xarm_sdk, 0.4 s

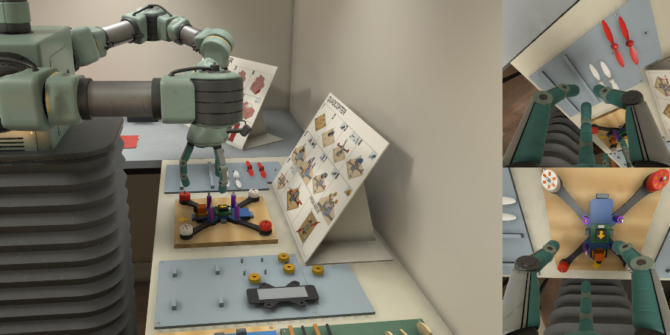R 408 32 99, 1 1 -100, -48 -88 -2, 92, tips 0 -55 152, 46 27 153, -46 26 152. L 448 304 130, 0 0 -100, 100 -5 0, 25, tips 0 21 147, 18 -10 147, -18 -10 146. Base. Camera 364 -1097 572, 12 92 -37, 99 -12 2
right.set_servo_cartesian([408.4, 31.9, 99.3, -179.1, -0.4, -28.7])
right.set_gripper_position(548)
right.move_thumb(0.0, -54.9, 152.2)
right.move_index(46.2, 26.6, 152.5)
right.move_middle(-46.2, 26.3, 152.5)
left.set_servo_cartesian([448.0, 304.2, 130.4, 179.8, -0.1, 87.2])
left.set_gripper_position(152)
left.move_thumb(0.0, 20.8, 146.8)
left.move_index(17.8, -10.4, 146.7)
left.move_middle(-17.8, -10.4, 146.3)
base.move(0.0, 0.0, 0.0)

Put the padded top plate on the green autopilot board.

right.set_servo_cartesian([408.4, 32.0, 99.3, -179.0, -0.4, -28.7])
right.set_gripper_position(850)
right.move_thumb(0.0, -81.3, 146.6)
right.move_index(70.5, 41.3, 146.3)
right.move_middle(-71.3, 41.3, 146.3)
left.set_servo_cartesian([448.1, 304.1, 130.5, 179.8, -0.2, 87.2])
left.set_gripper_position(153)
left.move_thumb(0.0, 20.5, 146.6)
left.move_index(18.3, -10.0, 146.0)
left.move_middle(-18.0, -10.3, 146.2)
base.move(0.1, 0.0, 0.0)
